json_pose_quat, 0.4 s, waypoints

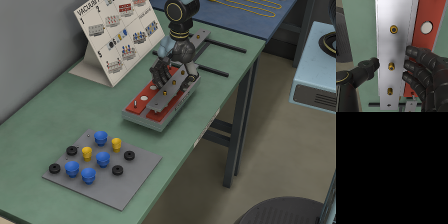R 556 74 112, 3 0 -100, 99 -10 3, 45, tips 0 -36 176, 30 32 178, 0 32 178, -30 32 178. Base. Camera 105 1472 1144, 25 -75 -62, -93 -35 5
{"arm": {"position": [0.556, 0.074, 0.112], "rotation": [0.011, 0.741, 0.671, 0.012], "gripper": 0.045, "thumb": [0.000, -0.036, 0.176], "index": [0.030, 0.032, 0.178], "middle": [0.000, 0.032, 0.178], "ring": [-0.030, 0.032, 0.178]}, "base": [0.000, 0.000, 0.000]}

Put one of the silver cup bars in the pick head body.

{"arm": {"position": [0.555, 0.074, 0.104], "rotation": [0.014, 0.741, 0.671, 0.010], "gripper": 0.030, "thumb": [0.000, -0.022, 0.172], "index": [0.030, 0.026, 0.176], "middle": [0.000, 0.025, 0.176], "ring": [-0.030, 0.025, 0.177]}}
